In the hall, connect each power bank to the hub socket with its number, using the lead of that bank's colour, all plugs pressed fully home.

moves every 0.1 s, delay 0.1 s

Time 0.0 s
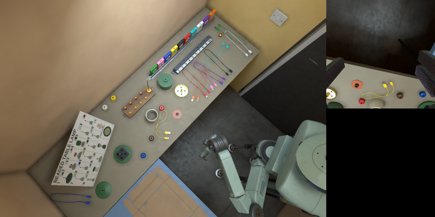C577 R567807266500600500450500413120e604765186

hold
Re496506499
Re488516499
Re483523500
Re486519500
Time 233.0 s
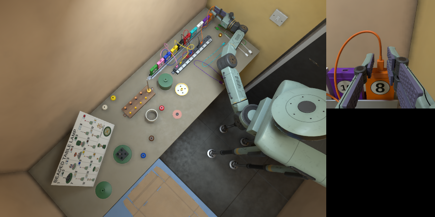C577 R597826511428503570570500572024e600794393

R519494481499500499503
R527490473496500493500
R532488468492499488500e491474492
R532489464489499485500e491475492
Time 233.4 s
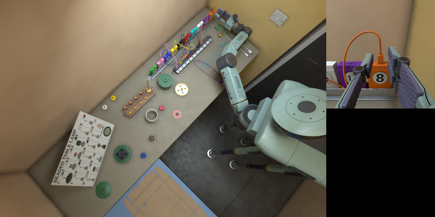C577 R606823501429511570570498571027e597786391

R529491461489499485500e488478490
R522495456489499484500e483481488
R515499453489498484500
R507504451489498485500
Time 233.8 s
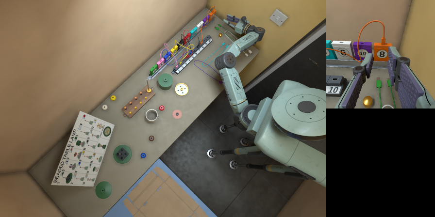C577 R618820483434538565569494572027e589778385

R501508450488498485500
R497510449488498485500
R496511450488498485500e469501480
R495511449488497484500e469503478
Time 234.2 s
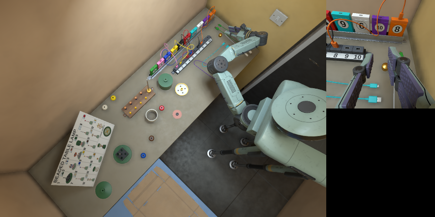C577 R619822464443559557566492574027e578777379

R495511450488497485500
R494512449488497485500e470509476
R494512449488497485500e471499471
R494511449487497485500e473499470
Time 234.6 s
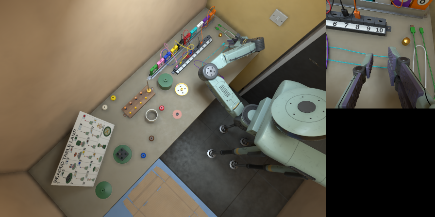C577 R616828439459581542561490578027e562779366

R494512449487497485500e472510470
R494512450487497485500e473514469
R494511450487497485500e476504464
R494511448486497485500e477504461
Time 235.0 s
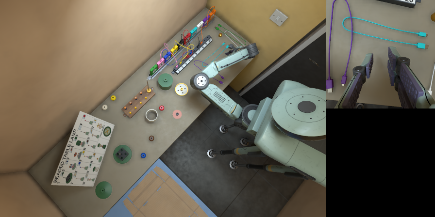C577 R614832420475593528557491582027e553782356

R494511449486497486500e478514463
R494511450487497486500e479523463
R494510451487497486500e482525463
R495508459489497489500e486521468
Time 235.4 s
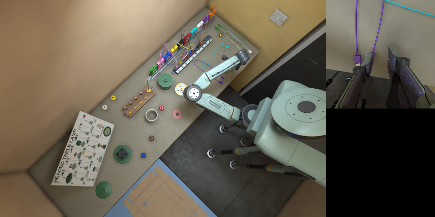C577 R611837398494599509552495585027e543787339

R497506472492498492500e492516478
R499503485e496508488
R500501495497500498500
hold
